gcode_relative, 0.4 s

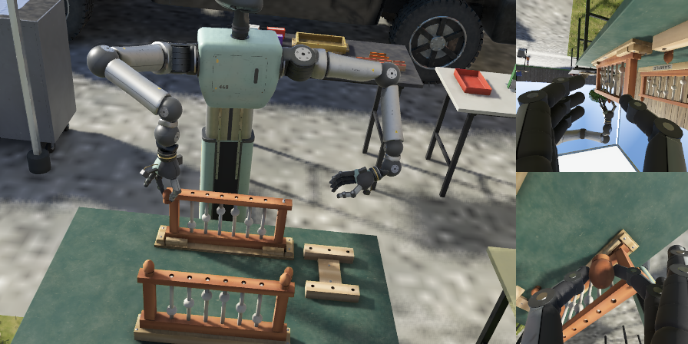R 516 -256 1080, 0 0 -100, -78 -63 0, 26, tips 0 -23 145, 23 86 142, 0 20 146, -23 80 144. L 316 400 944, 15 -91 -38, 99 16 0, 44, tips 0 32 145, 23 -30 147, 0 -30 146, -23 -30 147. Base. Camera 1963 -225 2199, -81 15 -57, 12 99 9

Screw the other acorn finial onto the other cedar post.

T1 G91 G1 X-0.1 Y0.9 Z0.3 A-0.2 B0.0 C0.0 S10.7
T2 G91 G1 X-0.1 Y0.8 Z-0.3 A0.0 B0.0 C0.0 S44.4
M100 (base) -1.1 103.5 -11.6
